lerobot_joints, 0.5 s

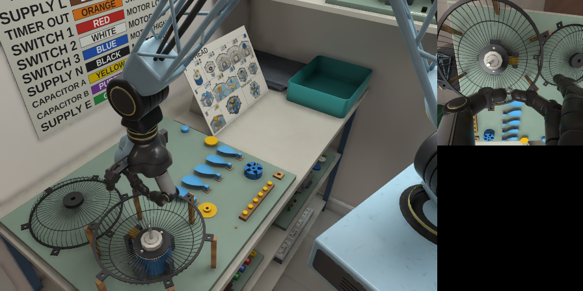R joints -59 30 -23 117 19 34 5, 518 371 181, 6 2 -100, 95 31 6, 7, tips 0 -18 158, 30 94 176, 0 12 161, -30 95 176. Torso joints 596. Base. Camera -1 584 763, 61 -49 -63, -61 -79 2
{"j1.pos": -58.6, "j2.pos": 29.7, "j3.pos": -23.4, "j4.pos": 116.6, "j5.pos": 18.6, "j6.pos": 33.9, "j7.pos": 5.1, "grip.pos": 5, "thumb_x.pos": 0.0, "thumb_y.pos": -18.3, "thumb_z.pos": 158.2, "index_x.pos": 30.3, "index_y.pos": 94.2, "index_z.pos": 175.8, "middle_x.pos": 0.0, "middle_y.pos": 11.9, "middle_z.pos": 160.9, "ring_x.pos": -30.3, "ring_y.pos": 94.9, "ring_z.pos": 175.9, "t1.pos": 596.0, "forward.pos": 0.0, "left.pos": 0.0, "turn_left.pos": 0.0}

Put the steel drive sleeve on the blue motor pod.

{"j1.pos": -68.5, "j2.pos": 29.4, "j3.pos": -27.4, "j4.pos": 118.8, "j5.pos": 21.0, "j6.pos": 33.9, "j7.pos": 18.9, "grip.pos": 0, "thumb_x.pos": 0.0, "thumb_y.pos": -11.2, "thumb_z.pos": 154.3, "index_x.pos": 30.3, "index_y.pos": 94.9, "index_z.pos": 176.0, "middle_x.pos": 0.0, "middle_y.pos": -0.2, "middle_z.pos": 154.3, "ring_x.pos": -30.3, "ring_y.pos": 94.7, "ring_z.pos": 176.0, "t1.pos": 596.4, "forward.pos": 0.2, "left.pos": 0.0, "turn_left.pos": 0.0}
